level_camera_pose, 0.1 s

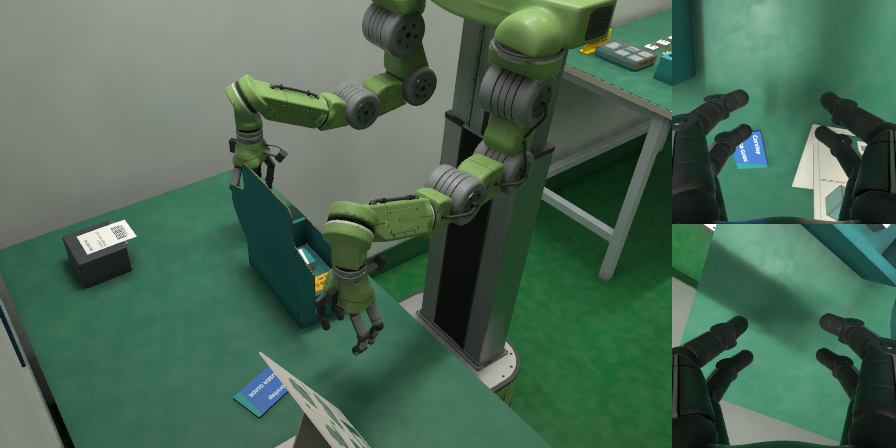R -187 910 1282, 0 100 0, -38 0 -93, 64, tips 18 -40 146, 18 40 147, -18 40 147, -18 -40 146. L 31 912 839, 1 100 2, 69 1 -72, 64, tips 18 40 147, 18 -40 147, -18 -40 147, -18 40 146. Base. Camera 1830, 1 62 79, 100 -1 0
R453728570500600500462500407064t500500500i500500500m500500500r500500500 L508728460501600502569501428064t500500500i500500500m500500500r500500500 B500500500

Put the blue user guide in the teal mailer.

Rm500501500r500499500 L495728452500600500572501431064t500501500i500499500
